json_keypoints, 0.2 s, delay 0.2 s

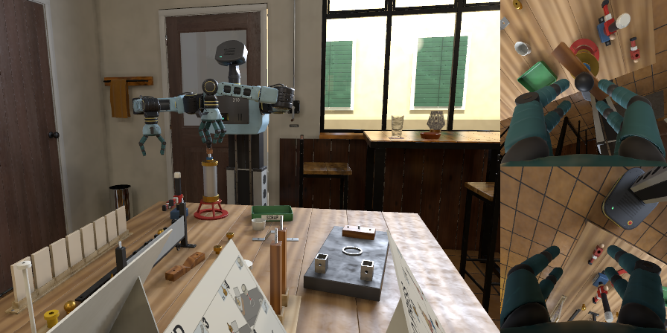R 379 -299 251, 0 0 -100, -57 82 0, 66, tips 19 -41 131, 19 41 131, -19 41 131, -19 -41 131. L 458 46 327, 0 0 -100, -28 -96 0, 39, tips 19 28 131, 19 -28 131, -19 -27 131, -19 27 131. Base. Camera 1956 734 514, -93 -32 -18, -33 95 -1
{"right": {"points": [378.8, -299.4, 371.2, 403.6, -334.3, 251.2, 354.4, -264.1, 251.2], "thumb": [18.6, -41.0, 130.9], "index": [18.6, 40.9, 131.2], "middle": [-18.6, 41.1, 131.4], "ring": [-18.6, -40.9, 131.4]}, "left": {"points": [457.3, 46.4, 446.9, 449.1, 17.9, 326.9, 465.9, 74.7, 326.9], "thumb": [18.8, 27.9, 130.5], "index": [18.6, -27.6, 131.1], "middle": [-18.6, -27.2, 131.0], "ring": [-18.6, 27.1, 131.0]}, "base": [0.0, 0.0, 0.000]}

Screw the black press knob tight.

{"right": {"points": [378.7, -299.5, 371.1, 403.6, -334.4, 251.0, 354.3, -264.1, 251.1], "index": [18.6, 40.7, 131.1], "middle": [-18.6, 41.1, 131.5], "ring": [-18.6, -40.8, 131.5]}, "left": {"points": [463.0, 25.9, 446.6, 484.6, 6.0, 326.6, 441.4, 46.1, 326.7], "index": [18.6, -27.2, 131.0], "middle": [-18.6, -27.2, 131.2], "ring": [-18.6, 27.1, 131.1]}, "base": [0.1, 0.0, 0.000]}
